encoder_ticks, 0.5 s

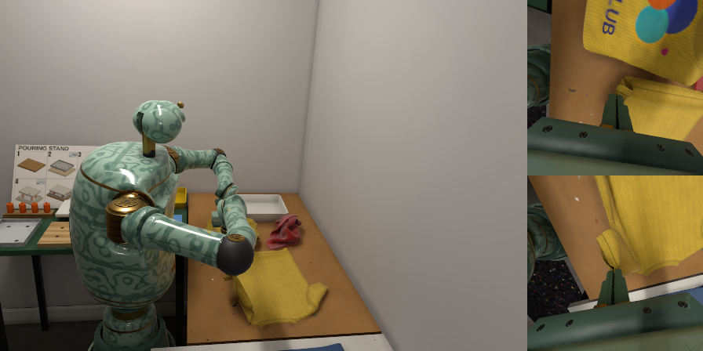R joints 98 32 -94 130 -129 105 -29, 350 -93 144, 4 0 -100, 100 8 4, 2. L joints 81 58 -93 140 100 -103 37, 323 208 78, 3 -1 -100, 98 19 3, 1. Torso joints 298. Base. Camera 357 -1231 878, 6 94 -34, 100 -4 7
3162,2410,973,3528,578,3247,1714,2,2967,2707,992,3644,3189,876,2466,1,298,0,0,2048

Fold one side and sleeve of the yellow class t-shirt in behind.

3154,2417,963,3597,546,3251,1766,0,2961,2705,981,3674,3166,866,2504,0,298,0,0,2048
